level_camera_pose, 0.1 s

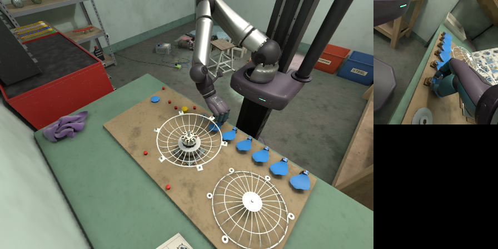R 137 581 522, 6 100 -7, 67 -9 -74, 2, tips 15 34 124, 17 56 126, 7 45 63, -10 43 56, -22 42 51. Base. Camera 626, -2 76 65, 100 3 0
R534645380506600493567491426002t500500500i500500500m500500500r500500500l500500500 B500500500

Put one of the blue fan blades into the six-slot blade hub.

R534645380491599508567512427000t505531485i506469483
